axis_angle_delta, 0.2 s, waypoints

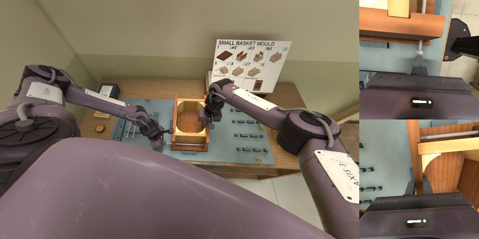R 499 39 141, 0 0 -100, -37 93 0, 18. L 318 225 72, 9 -20 -98, -93 -37 0, 0. Base. Head 25 60. Camera 117 31 822, 44 20 -87, 42 -91 0

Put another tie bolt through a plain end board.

right position: 0.0 0.0 0.0; rotation: 0.95 0.24 -0.21 0.2; gripper: 0.0
left position: 0.2 -0.5 0.0; gripper: 0.0
base: 0.0 0.0 0.0
head: -0.1 0.0
